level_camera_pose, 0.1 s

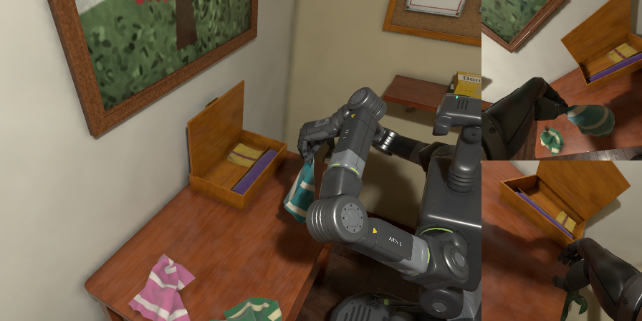R 316 839 1106, 0 100 -1, -88 1 47, 33, tips 15 23 124, 21 71 126, 4 71 126, -12 71 121, -28 73 109. L 199 611 806, -7 100 3, 94 8 -34, 0, tips 12 -43 125, 19 -49 125, 3 -49 127, -12 -47 122, -28 -49 109. Camera 982, 0 62 78, 100 0 0
R579710526500600499412501547033t500500500i500500500m500500500r500500500l500500500 L550653451493600503594508466000t500500500i500500500m500500500r500500500l500500500

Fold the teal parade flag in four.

R579710526500600500412500547033t500499500 L550653451492600503594509466000t506475490i501514493m501508496l501500500
